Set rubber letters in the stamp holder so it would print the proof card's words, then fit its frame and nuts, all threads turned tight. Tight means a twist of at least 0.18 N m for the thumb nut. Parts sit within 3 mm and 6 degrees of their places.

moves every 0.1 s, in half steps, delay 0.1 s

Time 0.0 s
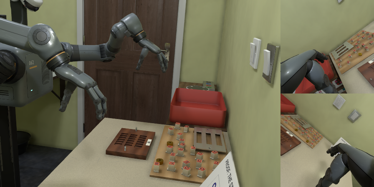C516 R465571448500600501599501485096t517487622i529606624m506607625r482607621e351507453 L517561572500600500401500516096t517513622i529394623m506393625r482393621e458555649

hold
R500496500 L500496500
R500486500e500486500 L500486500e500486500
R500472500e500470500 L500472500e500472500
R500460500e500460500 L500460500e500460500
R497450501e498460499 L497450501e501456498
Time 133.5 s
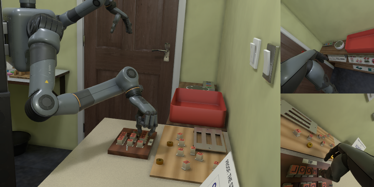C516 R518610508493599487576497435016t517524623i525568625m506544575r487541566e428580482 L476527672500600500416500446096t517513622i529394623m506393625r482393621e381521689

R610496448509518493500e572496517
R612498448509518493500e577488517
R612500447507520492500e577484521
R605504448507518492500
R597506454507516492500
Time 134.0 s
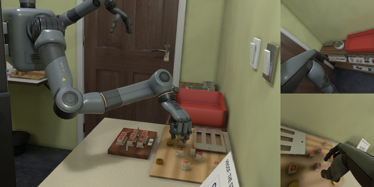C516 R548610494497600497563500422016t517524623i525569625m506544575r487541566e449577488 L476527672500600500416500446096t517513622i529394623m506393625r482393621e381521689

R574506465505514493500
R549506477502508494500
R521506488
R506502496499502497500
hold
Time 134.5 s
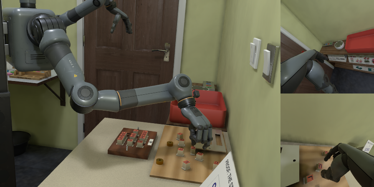C516 R560612489500600500557500418016t517524623i525569625m506544575r487541566e457574492 L476527672500600500416500446096t517513622i529394623m506393625r482393621e381521689

R500500500500500500500
hold
R503502499
R504516499500498500500
R509530499
R506534500501498498500
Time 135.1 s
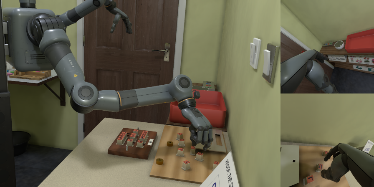C516 R560614489500600500558500419016t517524623i525569625m506544575r487541566e458574493 L476527672500600500416500446096t517513622i529394623m506393625r482393621e381521689

R504532501
R500526500
R498514499t500503500i500497500
R498506499t500505500i500495500
Rt500505500
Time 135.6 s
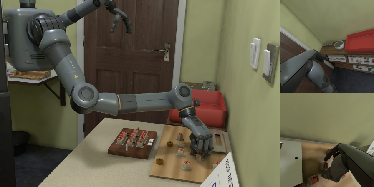C516 R561621489500600500558500419014t517525623i525567625m506544575r487541566e457575494 L476527672500600500416500446096t517513622i529394623m506393625r482393621e381521689

Rt500504500i500495500
Rt500504500i500495500
Rt500504500i500495500
Ri500496499
Rt501509497i499491496m500500498r500500498
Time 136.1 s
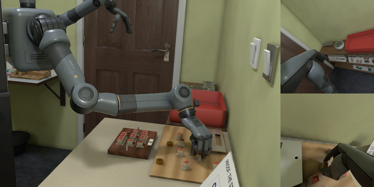C516 R561621489500600500558500419007t517530624i525562626m506544575r487541566e457575494 L476527672500600500416500446096t517513622i529394623m506393625r482393621e381521689

Rt502515495i499486494m500500497r500500497
Ri499486494
Rt503515496i499485495m500500497r500500497
Rm500500497r500500497
Rm500500497
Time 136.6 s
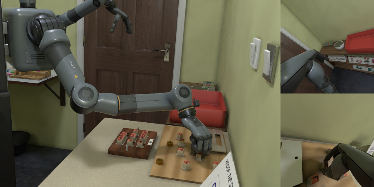C516 R561621489500600500558500419005t516531623i525561625m506544571r487541562e457575494 L476527672500600500416500446096t517513622i529394623m506393625r482393621e381521689

Rm500500497r500500497
hold
Rt504515495m500500497r500501497
R500498500
R500490500m500500497r500501498
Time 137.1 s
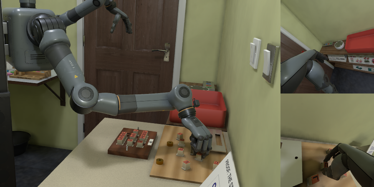C516 R561621489500600500558500419005t516531623i525561625m506544566r487542558e457575494 L476527672500600500416500446096t517513622i529394623m506393625r482393621e381521689

R500480500
R500468500
R497460501499498502500e503490486
R490468505499484502500
R480482510500466500500
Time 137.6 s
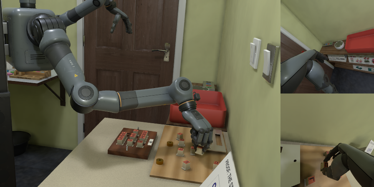C516 R560613489500600499563500422005t516531623i525561625m506544564r487542557e456574490 L476527672500600500416500446096t517513622i529394623m506393625r482393621e381521689

R465490515502442501500
R453490519502422501500
R446492521500412500500
R446492521500412500500e430466428
R448494522502412501500e442452431
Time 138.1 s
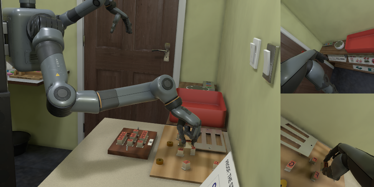C516 R548611494500600499598500481005t516531623i525561625m506544564r487542557e438570474 L476526672500600500416500446096t517513622i529394623m506393625r482393621e381521689

R449494524502412501500
R450496522502412501500
R448496522502412501500
R448496522502412501500
R448496522502412501500e505462480
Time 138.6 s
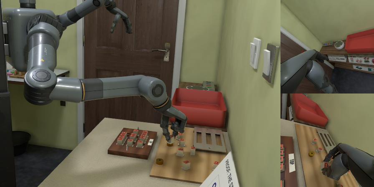C516 R533609500500600500580500559005t516531623i525561625m506544564r487542557e430555460 L476526672500600500416500446096t517513622i529394623m506393625r482393621e381521689

R448496522501412503500
R450498522501412503500
R450500522502412501500
R450498522502412501500
R448498522499410502500
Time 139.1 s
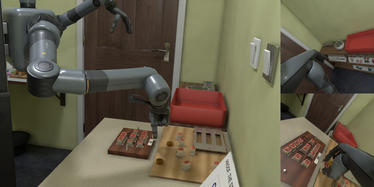C516 R519609507501600500510500599005t516531623i525561625m506544564r487542557e436551459 L476527672500600500416500446096t517513622i529394623m506393625r482393621e381521689

R448500522499412502500
R448502520499412502500
R448504520499412502500t505515496m500501499r500501500
R450504521499416502500
R455506520499422502500
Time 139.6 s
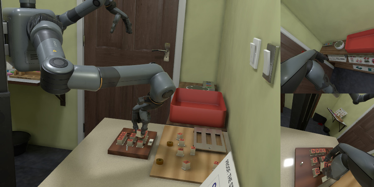C516 R505610512501600500434500575005t517531623i525561625m506545563r486543557e445548461 L476527672500600500416500446096t517513622i529394623m506393625r482393621e381521689

R465506515499440502500
R478506509499462502500
R490504505499482502500
hold
R500500500500500500500
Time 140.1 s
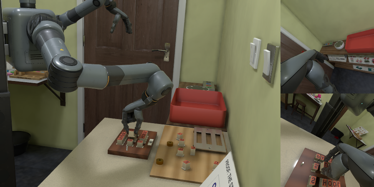C516 R499611515500600500413500550006t517531623i525561625m506545563r486543557e449548463 L476527672500600500416500446096t517513622i529394623m506393625r482393621e381521689

hold
R500502500498500499500
R499514504486500497500
R497526508476502496500e517494506
R500528506482502496500e515496505
R501524503
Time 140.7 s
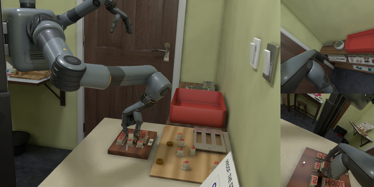C516 R499616516502599488414508550006t517531623i525561625m506545563r486543557e452547464 L476527672500600500416500446096t517513622i529394623m506393625r482393621e381521689

R500516500498500499500
R498510499
R497504501504500499500
R497502503508500501500
R498502499513500505500
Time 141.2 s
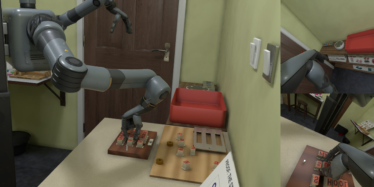C516 R499619516502599490414507550006t517531623i525561625m506545563r486543557e451548464 L476527672500600500416500446096t517513622i529394623m506393625r482393621e381521689

R502504494520500509500
R502506494516500508500
R501506496509500503500
hold
hold
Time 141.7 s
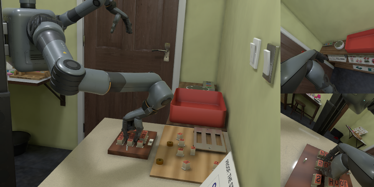C516 R499620515498600502414497550006t517531623i525561625m506545563r486543557e450550465 L476527672500600500416500446096t517513622i529394623m506393625r482393621e381521689

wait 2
Rt501508498i499492497
Rt500499500i500499500
Ri500501500
Rt500499500i500502500
Rt500498500i500502500
Rt500497500i500503500
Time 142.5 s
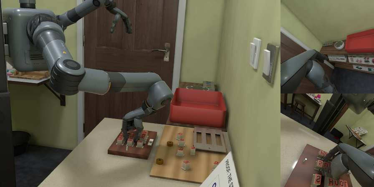C516 R499620515498600501413497550009t517529624i525563625m506545563r486543557e450550465 L476527672500600500416500446096t517513622i529394623m506393625r482393621e381521689

Ri500503500
Ri500503500
Ri500503500
Ri500504500
hold
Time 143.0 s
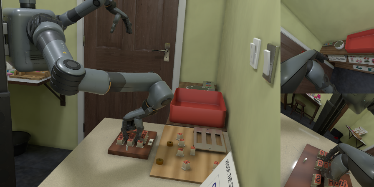C516 R499620515497600501413497550012t517526624i525564624m506545563r486543557e450550465 L476527672500600500416500446096t517513622i529394623m506393625r482393621e381521689

hold
Ri500504501
hold
R498496499i500504501
R498488499
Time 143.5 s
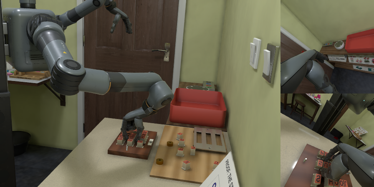C516 R499619515497600502413497550013t517526624i525565624m506545563r486543557e450550465 L476527672500600500416500446096t517513622i529394623m506393625r482393621e381521689

R500478500i500503501
R500472500i500499500m500499503r500499503
R511472498500508500500m500499506r500499505
R532478492500524500500m500498507r500499505
R561482483498546499500t500498500i500501500m500499507r500499505
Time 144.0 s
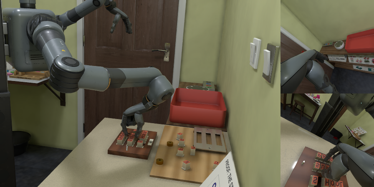C516 R501613515498600501416497554013t517526624i525567625m506544567r487542560e450548464 L476527672500600500416500446096t517513622i529394623m506393625r482393621e381521689

R591486477498568499500m500500505r500499505
R609488473499580497500m500501504r500499504
R612492472499586497500
R613494470499586497500
R613496470499586497500e522502516
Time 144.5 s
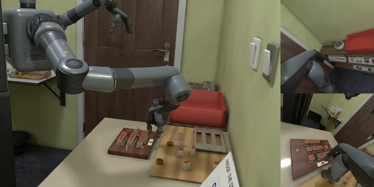C516 R528610508498600501470499595016t517524624i525568625m506544574r487540566e455550468 L476527672500600500416500446096t517513622i529394623m506393625r482393621e381521689

R612500472499584497500e524500517
R609506473497582497500e525502519
R591508477497568497500
R565508485499548497500
R537508492499530497500
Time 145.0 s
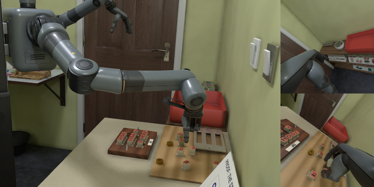C516 R555611501499600500540500592016t517524624i525568625m506544575r487540566e463551474 L476527672500600500416500446096t517513622i529394623m506393625r482393621e381521689

R514504496
hold
hold
hold
R501518503
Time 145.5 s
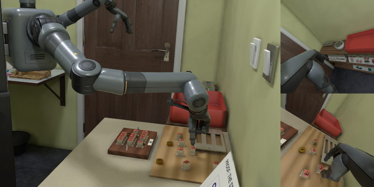C516 R558612500500600500548500588016t517524624i525568625m506544575r487540566e463551474 L476527672500600500416500446096t517513622i529394623m506393625r482393621e381521689

R501534503
R501538503
R502532501
R498524499
R498514499t500503500i500496500
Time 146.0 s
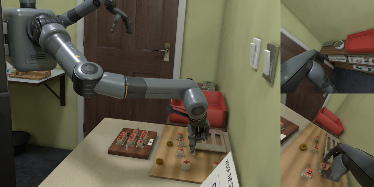C516 R559620501500600500548500588016t517524624i525568625m506544575r487540566e464555477 L476527672500600500416500446096t517513622i529394623m506393625r482393621e381521689

Rt500506500i499494500
Ri499494500
Rt500505500i499494500
Rt500504500i499494500
Rt501503499i500495498
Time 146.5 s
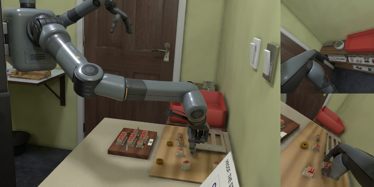C516 R559621501500600500548500588007t516529624i525562626m506544575r487540566e464555477 L476527672500600500416500446096t517513622i529394623m506393625r482393621e381521689

Rt501509497i499490496m500500498r500500498
Rt502515495i499485494m500500497r500500497
Rt502516495
Rt503516495i499485494m500500497r500500497
Rm500500497r500500497
